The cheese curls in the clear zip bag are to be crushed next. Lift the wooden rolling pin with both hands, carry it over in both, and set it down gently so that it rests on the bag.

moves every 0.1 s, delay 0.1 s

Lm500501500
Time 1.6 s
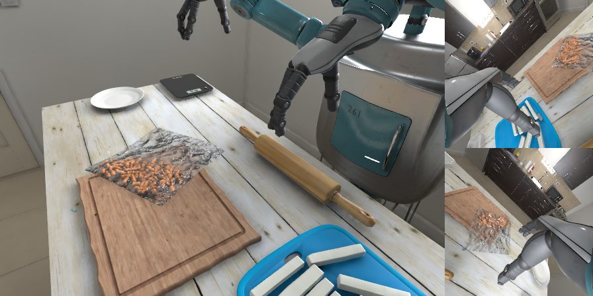C535 R490536430500600500413500450096t515488623i521606624m504606625e521527503 L532547340500600500586500550096t515512623i521394624m504394625e605521305

R502505499t500506501i500494501m500494500 L503504500500500499500t500494501i500506501m500506500
R506512497501500499500t500511501i500489501m500488500 L508509501t500489501i500511501m500512500
R511521494502499498500t500511501i500488501m500488500 L514517501501499497500t500488501i500512501m500512500
R515529491502499498500t500512500i500488500m500488500 L518523501501499496500t500487500i500512500m500512500
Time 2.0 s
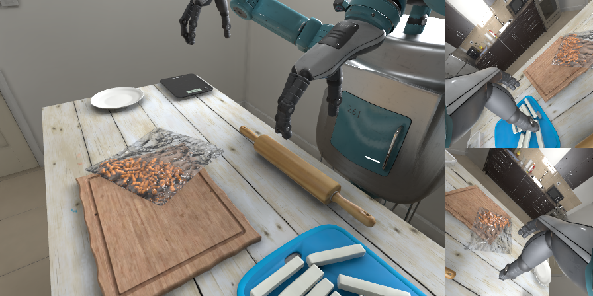C535 R493541429501600501414502449083t515498624i521595626m504596625e521528503 L535551340502600500586498551082t515502624i521405626m504404625e606523304

R518536490503499497500t500512500i500489500m500488500 L522528501501499495500t500488500i500511500m500512500
R520540489503499497500t500512500i500489500m500488500 L524530502501499495500t500489500i500511500m500511500
R521541489503499497500t500511500i500494500m500496500 L525532502501499495500t500489500i500506500m500504500
R521541489503499497500t500501500i500499500m500499500e496506497 L525532502501500495500t500499500i500501500m500501500
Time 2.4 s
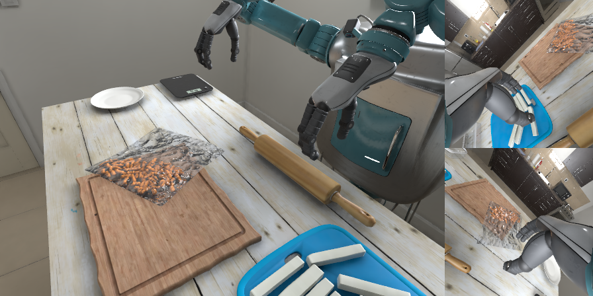C535 R501557424505600506415507449056t515511624i521582626m504583625e519532503 L545563341509600501585492552056t515488624i521418626m504417625e610528299

R521541489503498496500t500504500i500497500m500498500 L525532502501499495500t500495500i500504500m500503500
R521541489503498496500t501516498i500488499m500492499 L525533502501499495500t501483498i500513499m500509499e510511492
R520542489503499497500t500501500i500499500m500498500 L525534502501499494500t500496500i500503500m500502500e510511492
R520542490503499497500t500496500 L524534502502499494500t500505500i500496500e508512493
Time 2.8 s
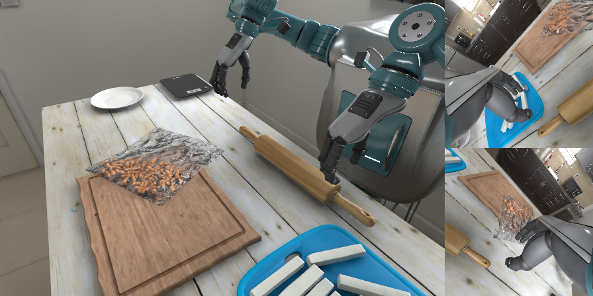C535 R510575419510599510416514447040t516521624i521575625m504579625e516535500 L556577341516599503584485553038t516477624i521426625m504422625e615533295

R518540492503498496500 L521533502502499493500
R514534493503498496500 L518529502501499494500i500496500
R511526496502499497500 L514523502501499496500
R507519498 L509517502
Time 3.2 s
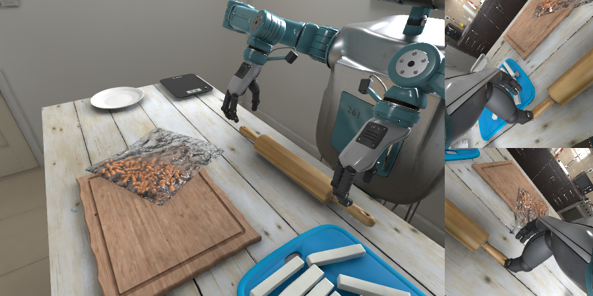C535 R516589417514598515418520446053t515513624i521581626m504581625e513539495 L564589342523597505581478554053t515487624i521419626m504419625e616539293

R504511499 L504511501500500499500
R501505500
hold
hold
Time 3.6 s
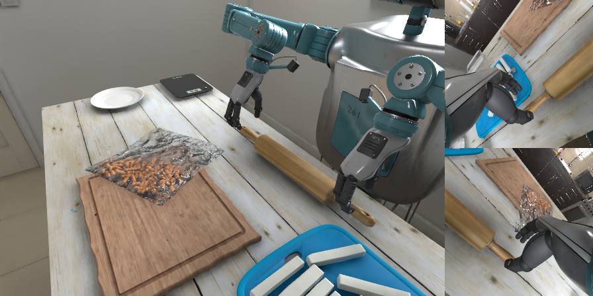C535 R517592416515598515418520446053t515513624i521581626m504581625e512541494 L566592342524597505581477554054t515487624i521419626m504419625e616540293

R500501500t500501500i500499500m500499500 L500501500t500499500i500501500m500501500
R502510502t500506500i500495500m500495500e501500500 L502510502t500494500i500505500m500505500
R503520504501500500500 L504520504
R505527504i500495500m500495500 L505528505i500505500m500505500
R505530504t500504500i500495500m500495500 L506530504t500496500i500505500m500505500
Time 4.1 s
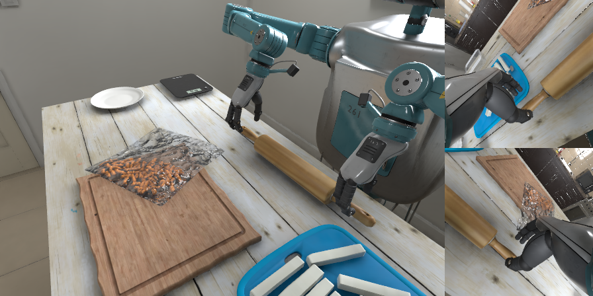C535 R518598417515598515418521446044t515517624i521577626m504577625e512543494 L567598343524597505581477554045t515483624i521423626m504423625e615544293

R504524503t500504500m500495500 L505524503t500496500i500505500
R503516503t500501500m500499500 L504516502t500499500i500501500m500501500
R502508501t500506499i500495499m500498499 L501508502t500495499i500504499m500502499
Rt500501500i500498500m500499500 L500503501t499500500i500501500m500501500
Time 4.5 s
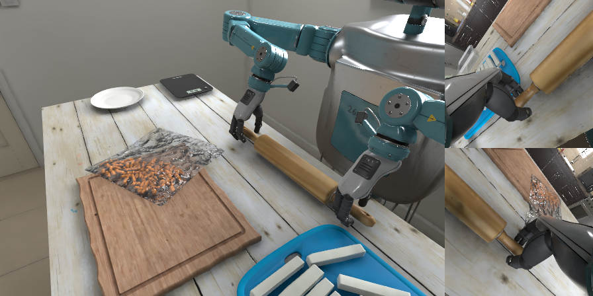C535 R520607419515598515418521446037t515521624i521572626m504573625e511547495 L569607344524597505581477554038t516480624i521427626m504427625e615548292

Rt500504499i500497499m500498499 Lt500496500i500504500m500502500
Rt500500501i500498500m500498500 Lt500500501i500501500
Rt500503500i500496500m500496500 Lt500496500i500505500m500504500
Rt500503501 Lt500496500i500505500m500504500
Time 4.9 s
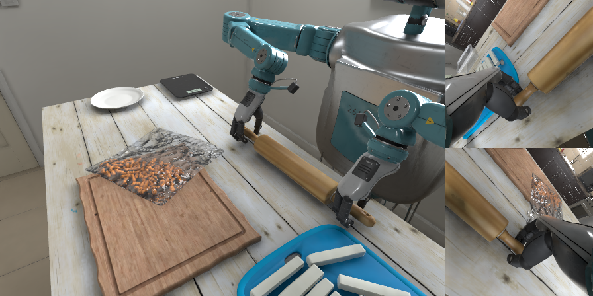C535 R520607418515598515418521446031t515524624i521568625m504571625e511547495 L568607345524597505581477554032t515477625i521431625m504429625e614548292

Rt500505500i500496500m500496500 Lt500495500m500505500
Ri500496500m500496500 Lt500495500i500505500m500505500
Rt499505500i500496500m500496500 Lt500496500i500505500m500505500
Rt499505500i500496500m500496500 Lt500496500i500505500m500505500
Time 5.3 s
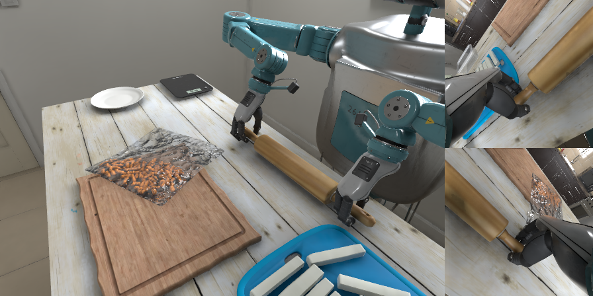C535 R520607418515598515418521446021t516528624i521564625m504566625e511547495 L568607345524597505581477554021t516471624i521436625m504435625e614548292

Ri500496500m500496500 Lt500496500i500505500m500505500
Rt500499499m500496500 Lt499500500i500501500m499500500
Rt500502499i500499500m500501500 Lt500495498i500503498m500501499
Rt501508498i500497499m500500499 Lt500490497i500505498m500502499
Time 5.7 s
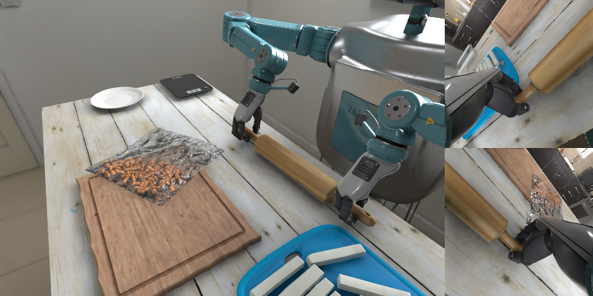C535 R520607418515598515418521446017t515529625i521561626m504562625e511547495 L568607345524597505581477554017t515471625i521439626m504438626e614548292

Rt501513497i500495498m500499499 Lt501487496i500507497m500503498
Rt501513497i500493498m500496499 Lt501490497m500504498
Ri499492497 Li499508497
Li499508498
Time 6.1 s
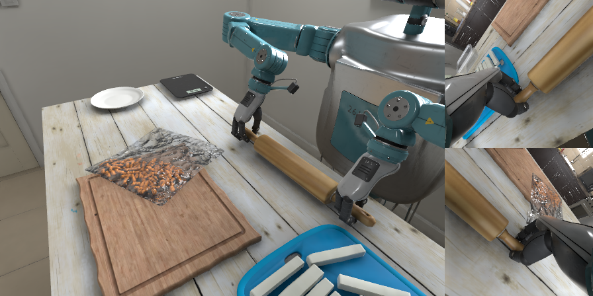C535 R520607418515598515418521446014t515533624i521561626m504563625e511547495 L568607345524597505581477554014t516467624i521440625m504438625e614548292

Rm500496498
hold
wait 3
R499499500
hold
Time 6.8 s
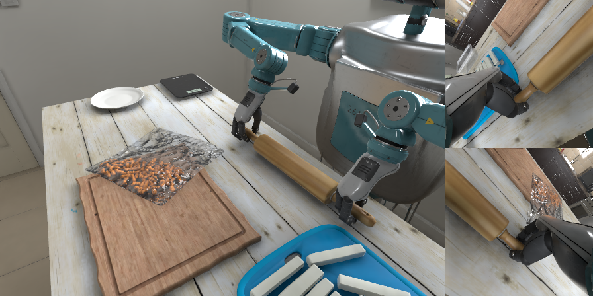C535 R520607418515598515418521446013t515533624i521561625m504562625e511547495 L568607345524597505581477554014t516468624i521440625m504438625e614548292

hold
hold
R496492501 L497493500
R491485501500499501500 L493486501
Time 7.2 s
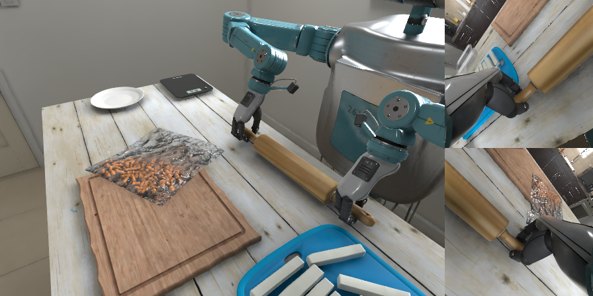C535 R519606418515598515418521446013t515533624i521561625m504562625e512547495 L568606345524597505581477553014t516468624i521440625m504438625e614548293

R482480501499498501500 L487480503499498501500
R473479500499497502500 L481478505499497502500
R462479500498496502500 L473479508499495503500e477485513
R454480500498495503500 L467481510498494503500e472485516
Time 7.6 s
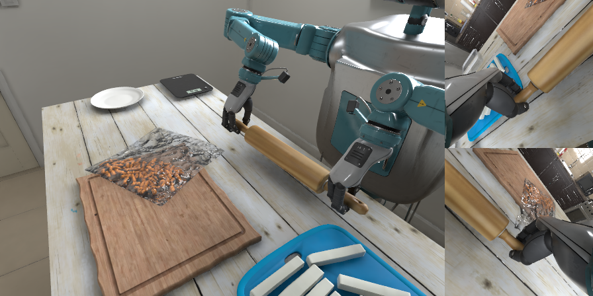C535 R508598419512598515420518442013t515533624i521560625m504562625e514545499 L560598347522598505580480557013t516467624i521440625m504438625e608543296

R449484500497494503500 L465484511497494503500e469488520
R448486499497493504500t500509497 L464486512497494503500e469490522
R448490498497493504500 L464490512497493503500e470492523
R447492498497493504500 L463492513497493504500t499491498
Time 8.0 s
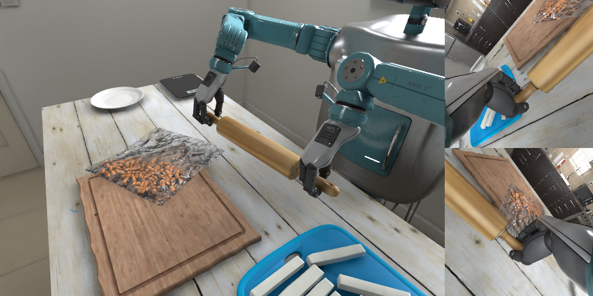C535 R486592419506599512425513435013t515533624i521560625m504562625e515545501 L545593352518598503574485565013t516467624i521440625m504438625e595539306

R447494498497493504500 L463494513497493504500
R447496498497493504500e496500491 L463496513497492504500
R447499497496493504500e494500486 L462499513496492504500
R447500497496493504500 L462501514496493504500
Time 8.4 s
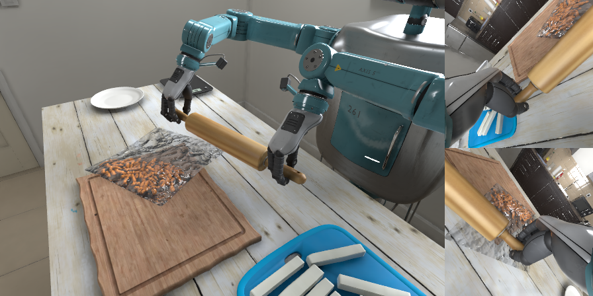C535 R464591418501600508432506427013t515533624i521560625m504562624e513545497 L529591358513599500567492574013t515468624i521441625m504438625e583537318

R447503497496493504500 L461503514496493503500
R448505497496493504500 L461505514497493503500
R452507497497493503500 L463507512497494503500
R457508497497494503500 L467508511497495503500
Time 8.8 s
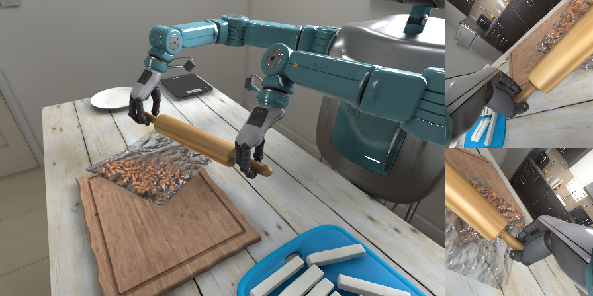C535 R442593418496600503440500420013t515533624i521560625m504562624e508549486 L513593365510599496560497580013t515468624i521441625m504438625e574540333

R465509498498496503500 L473510509497496503500
R473510499499497502500t499509498i500493498 L479511507498497502500e490515522
R483509500 L486510504e494515513
R490508500 L491508501
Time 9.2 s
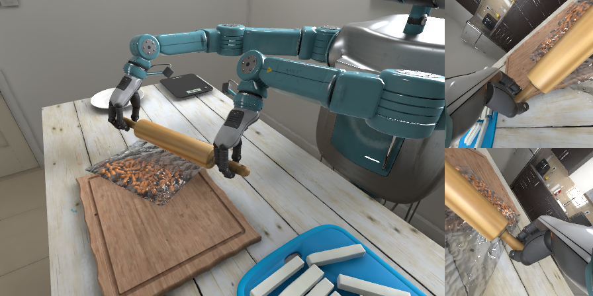C535 R430597417495600500444497417013t515533624i521560625m504562624e506553474 L503597368508600494556500583013t515468624i521441625m504438625e569545344

R495504501500500502500 L496505500
L499502500500500501500
hold
R500499500
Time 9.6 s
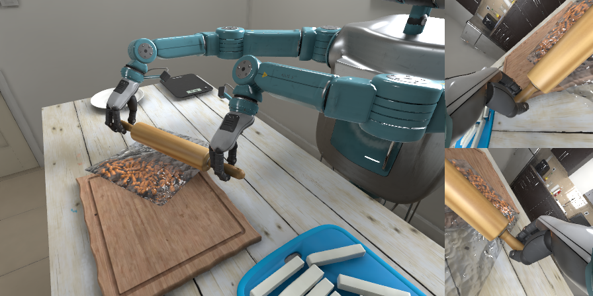C535 R429599417493600500444496417013t515533624i521560625m504562624e506554473 L502599368507600494556501583013t515468624i521441625m504438625e569546344

hold
R500501500 L501501500
R500504500 L501504500
R500505500 L500505500
R500505501 L500505500
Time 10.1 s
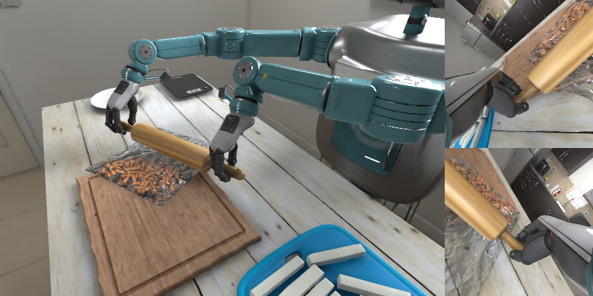C535 R429600417493600500444496417013t515533624i521560625m504562624e506554472 L502600368507600494556501583013t515468624i521441625m504438625e569547344

R501505501 L500504500
R501499500 L500499500
R500496500
L501497500
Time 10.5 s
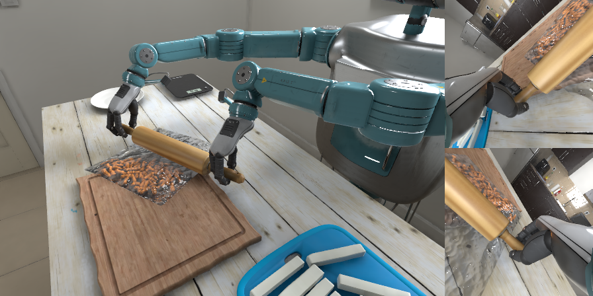C535 R429601417493600500444496417013t515533624i521560625m504562624e506555473 L502601368507600494556501583013t515468624i521441625m504438625e569548344

hold
hold
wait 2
R500501500t500504499i500497499m500499500 L501501500t500496499i500503499m500501500
R500503500t500499500i500501500m500501500 L501503500t500501500i500499500m500499500
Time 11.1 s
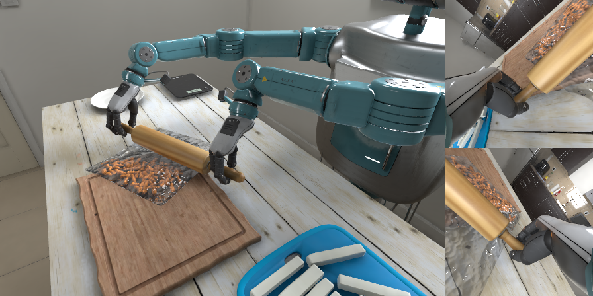C535 R429601417493600500444496417013t515533624i521560625m504562624e506555472 L502601368507600494556501583013t515468624i521441625m504438625e569548344

hold
Rt500499500i500501500m500501500 Lt500501500i500499500m500499500
L500499500
hold
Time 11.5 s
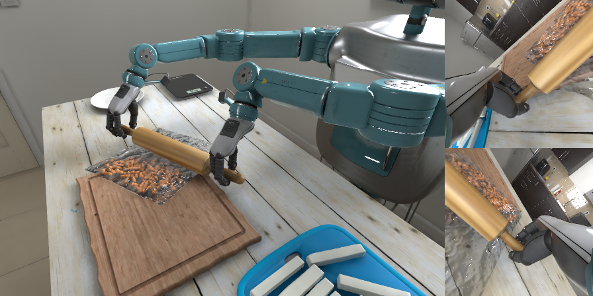C535 R429602417493600500444496417017t515531625i521562625m504564625e506555472 L502602368507600494556501583017t516470624i521438625m504437625e569548344

hold
hold
Rt500499499i500502499m500503499 Lt500502500i500498500m500497500
R501499500t500491499i500509499m500510499 Lt499508499i500489499m500491500
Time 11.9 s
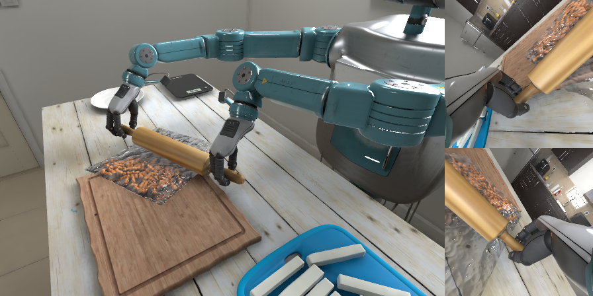C535 R429602417493600500444496417018t515530625i521563625m504564625e506555472 L502602368507600494556501583018t516470624i521438625m504436625e569548344

Rt500484499i500517500m500516500 L500499500t499516499i500483499m500486500
R500499501500500499500t500479499i500520500m500518501 Lt500518500i500481500m500483500
Rt500481500i500518500m500517501 Lt500518500i500482500m500482500
Rt500486500i500513500m500513500 Lt500513500i500487500m500486500
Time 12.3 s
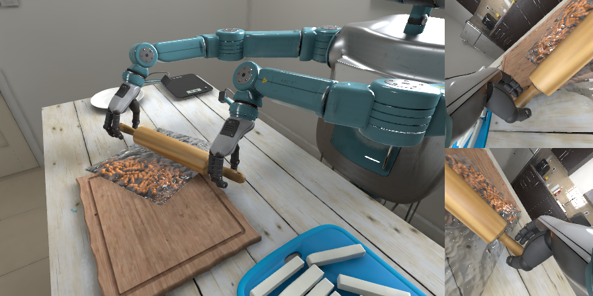C535 R429601417493600500444496417053t515513624i521581625m504582625e506555472 L502602368507600494556501583051t515486624i521420625m504420625e569548344

Rt500493501m500507500 Lt500508500i500492500
Rm500502500
hold
hold
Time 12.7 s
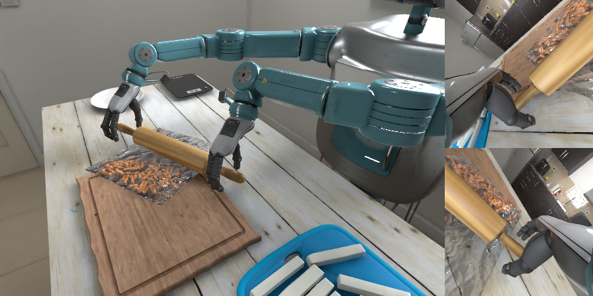C535 R429601417494600500444497417073t515503624i521591625m504591625e506555472 L502602368507600494556501583073t515497624i521409625m504409625e569548344

L500499500
R500499500 L500498500
R500497500 L500496500
R500493500 L501494500
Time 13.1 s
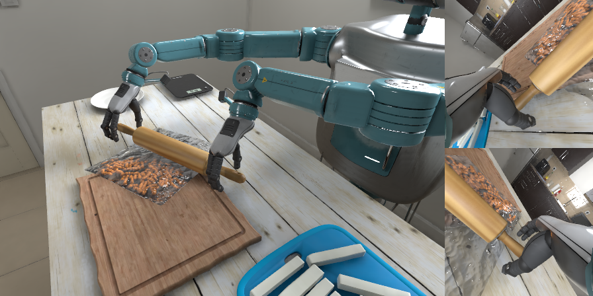C535 R429601417494600500444497417073t515503625i521591625m504591625e506555472 L502601368507600494556501583073t515497624i521409625m504409625e569548344

R501490500 L501490500
R502485501 L502485500
R503480502 L503480500
R507473503 L507474500
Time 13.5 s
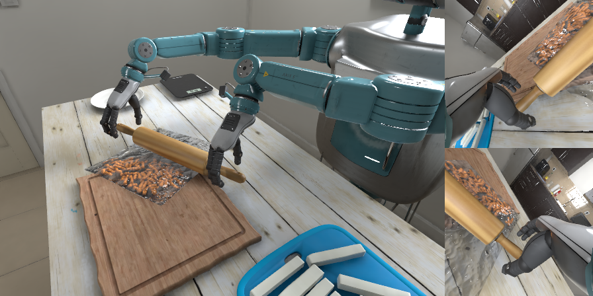C535 R429596418494600500444497417073t515503625i521591625m504591625e506552473 L503596368507600494556501583073t515497624i521409625m504409625e569545344

R511468504 L512468500
R518462507 L519462500e508475490
R523459509 L525459500e511465490
R525463510 L527463500
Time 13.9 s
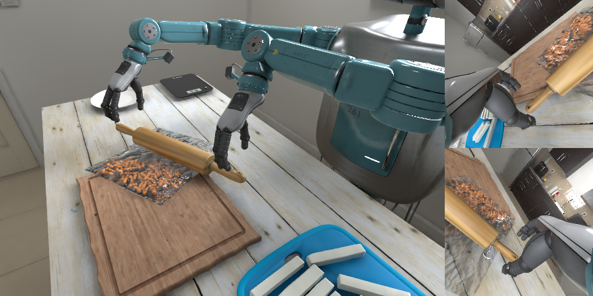C535 R435582420493600500444496417073t515503625i521591625m504591625e508546482 L509582368506600494556501583073t515497624i521409625m504409625e573534339

R524470508e507486524 L526470500e514466491
R519478506 L520479500e513472495
R513485505 L515485500e510480497
R506494502 Le504492499
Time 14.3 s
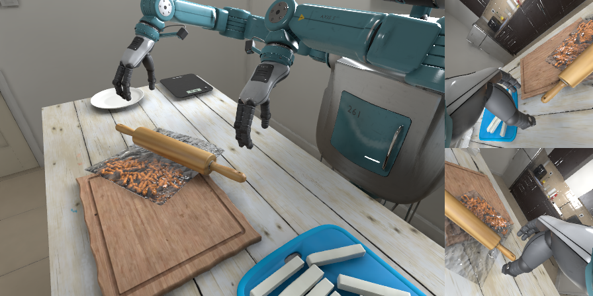C535 R444570423493600500444496417073t515503625i521591625m504591625e511541490 L519571368506600494556501583073t515497624i521409625m504409625e578524336

R501498500 L501498499
hold
hold
hold
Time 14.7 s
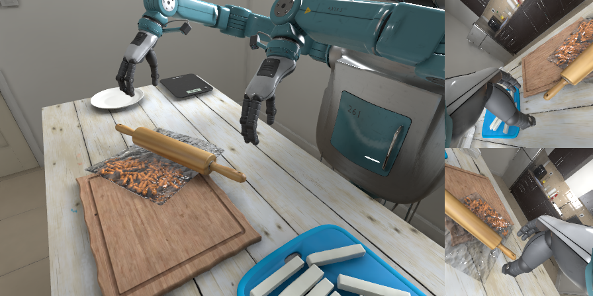C535 R445569423494600500444497417073t515503625i521591625m504591625e511541490 L520569367507600494556501583073t515497624i521409625m504409625e578523336

hold
hold
hold
hold
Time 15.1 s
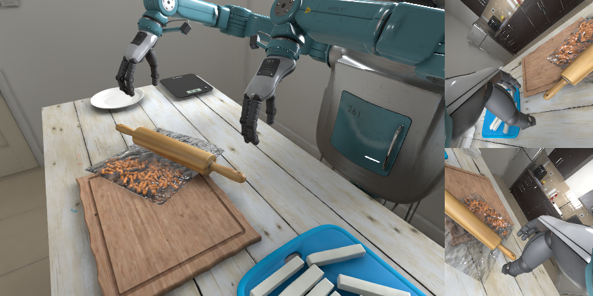C535 R445569423494600500444497417073t515503625i521591625m504591625e511541490 L520569367507600494556501583073t515497624i521409625m504409625e578523336

hold
hold
hold
hold
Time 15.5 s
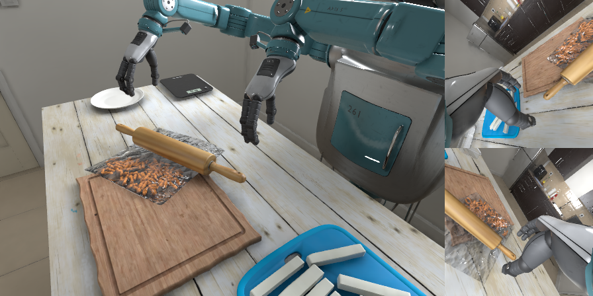C535 R445569423494600500444497417073t515503625i521591625m504591625e511541490 L520569367507600494556501583073t515497624i521409625m504409625e578523336

hold
hold
hold
hold
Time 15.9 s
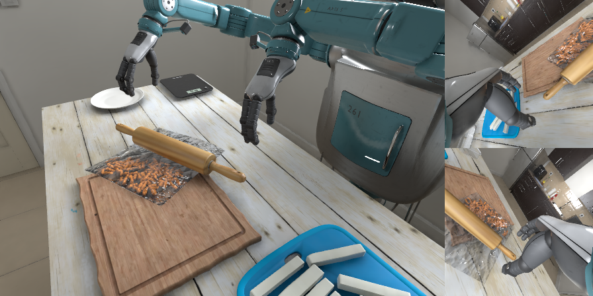C535 R445569423494600500444497417073t515503625i521591625m504591625e511541490 L520569367507600494556501583073t515497624i521409625m504409625e578523336

hold
hold
hold
hold
